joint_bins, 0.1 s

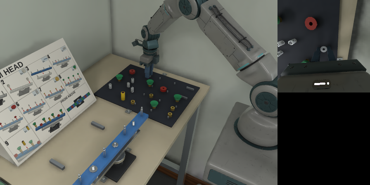R joints 13 54 -14 83 16 45 -33, 608 -228 12, 0 0 -100, 0 -100 0, 23. Torso joints 566. Base. Camera 97 761 738, 40 -69 -60, -86 -51 2

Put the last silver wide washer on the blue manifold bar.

126 123 128 132 127 129 129 47 128 128 128 128
